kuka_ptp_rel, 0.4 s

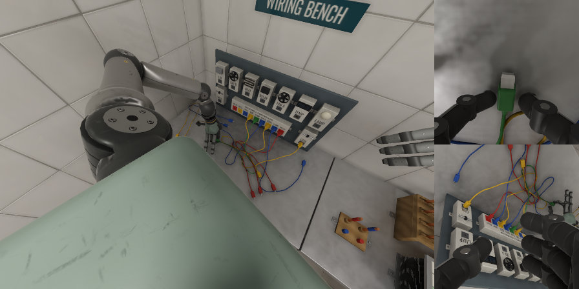R joints 131 41 -108 110 -58 36 22, 503 -73 1298, 5 44 -89, -87 46 18, 27, tips 0 -23 145, 23 21 146, 0 21 146, -23 21 146. L joints 64 79 -97 101 -50 -1 -45, 409 432 869, 8 -20 -98, 89 45 -2, 20, tips 0 20 145, 23 -100 132, 0 -17 147, -23 -103 129. Torso joints 858. Base. Camera 99 55 1571, 35 42 -84, 77 -64 0

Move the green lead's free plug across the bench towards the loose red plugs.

R: GRIP(26.7)
L: PTP_REL {A1 0.18, A2 0.09, A3 0.15, A4 0.23, A5 -0.31, A6 -0.04, A7 0.16}
L: GRIP(0.0)
L: SET_thumb({thumb_x 0.0, thumb_y -2.6, thumb_z -0.1})
L: SET_middle({middle_x 0.0, middle_y 5.8, middle_z 0.1})
